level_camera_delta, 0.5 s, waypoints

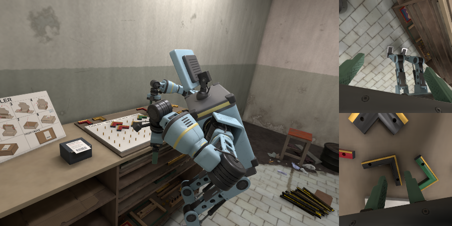R -82 552 1615, 0 100 0, 92 0 -39, 32. L -11 443 747, -1 97 26, -1 -26 97, 110. Base. Camera 1486, 4 34 94, 99 -11 0

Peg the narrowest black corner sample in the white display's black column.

R496526491500500500500 L500500500 B500500500
